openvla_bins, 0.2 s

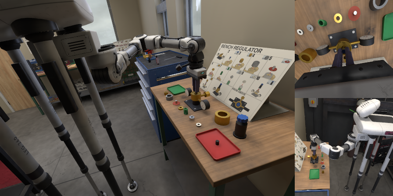R 260 -47 729, 17 87 46, -22 -42 88, 11. Base. Camera 1282, -17 -87 -46

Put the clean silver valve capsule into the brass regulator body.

128 130 129 128 128 128 0 128 128 128
